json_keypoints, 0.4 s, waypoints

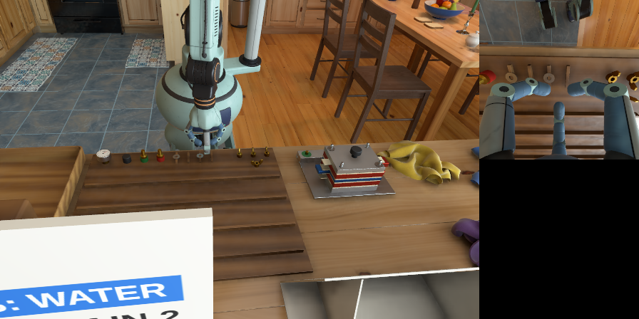R 252 -85 57, 1 1 -100, 70 72 1, 30, tips 0 -23 133, 20 11 132, -20 11 132. Base. Camera 1040 -329 681, -70 32 -63, 38 92 5
{"arm": {"points": [251.5, -86.3, 176.9, 235.0, -103.2, 56.7, 269.4, -67.6, 57.1], "thumb": [0.0, -23.2, 132.6], "index": [19.5, 11.3, 132.5], "middle": [-19.6, 11.1, 132.4]}, "base": [0.0, 0.0, 0.000]}

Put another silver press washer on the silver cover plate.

{"arm": {"points": [240.7, -104.0, 166.1, 223.0, -120.9, 46.0, 258.3, -86.1, 46.1], "index": [19.6, 11.3, 132.4], "middle": [-19.5, 10.9, 131.8]}, "base": [-0.1, 0.0, 0.000]}
